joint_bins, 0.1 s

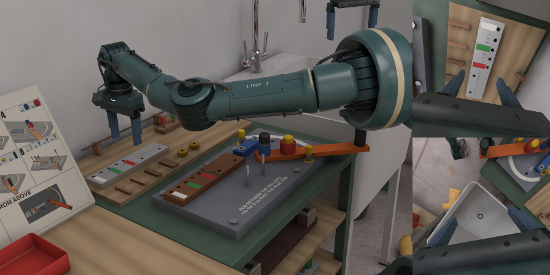R joints 116 8 -95 71 114 -97 63, 481 1 265, 0 0 -100, 0 100 0, 110. L joints 63 66 -44 51 69 -99 -74, 450 632 75, 1 -1 -100, 79 61 0, 69. Torso joints 362. Base. Camera -681 700 581, 88 -21 -42, -26 -97 -5

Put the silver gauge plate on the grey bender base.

128 128 128 128 128 128 128 255 123 128 128 127 130 133 128 160 128 128 128 128
